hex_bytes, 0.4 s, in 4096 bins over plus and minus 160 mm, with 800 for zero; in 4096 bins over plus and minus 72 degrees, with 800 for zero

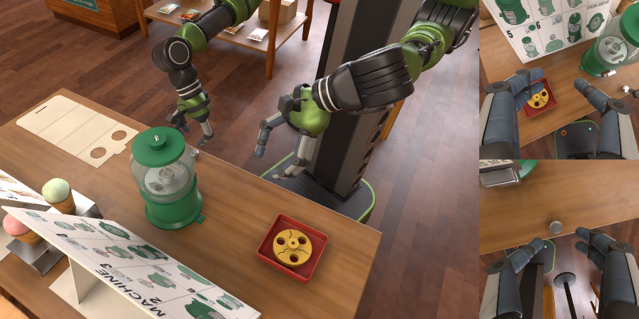R -129 634 654, -14 99 7, -80 -16 58, 46, tips 0 -32 145, 12 32 147, -12 31 147. L 58 459 406, -53 79 -32, -52 0 85, 44, tips 0 31 145, 12 -30 147, -12 -30 147. Base. Camera 1502, 0 75 67, 100 0 0

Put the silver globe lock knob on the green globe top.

7F98008138017FC803A15800800800800800800800800800800800800800800800A6B800800800800800800800800800800800800
